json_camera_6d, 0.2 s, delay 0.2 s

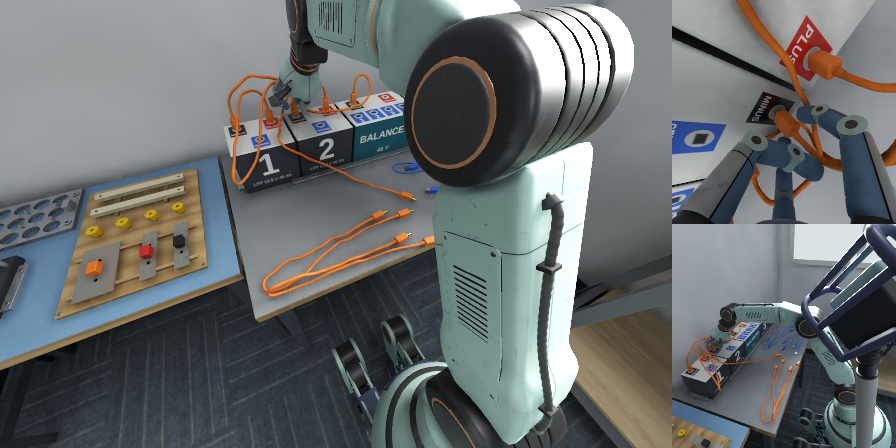R -106 -309 594, -29 11 95, -37 -93 0, 37, tips 0 29 102, 22 11 146, -23 13 147. Base. Camera 448, 0 -59 -81
{"arm": {"position": [-0.106, -0.309, 0.594], "rotation": [-0.883, 0.355, -0.306, -0.371, -0.928, -0.005], "gripper": 0.037, "thumb": [0.000, 0.029, 0.102], "index": [0.022, 0.011, 0.146], "middle": [-0.023, 0.013, 0.147]}, "base": [0.000, 0.000, 0.000]}

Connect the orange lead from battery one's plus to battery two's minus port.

{"arm": {"position": [-0.107, -0.322, 0.578], "rotation": [-0.803, 0.479, -0.356, -0.533, -0.843, 0.069], "gripper": 0.038, "thumb": [0.000, 0.029, 0.102], "index": [0.023, 0.012, 0.147], "middle": [-0.023, 0.013, 0.147]}, "base": [0.000, 0.000, 0.000]}
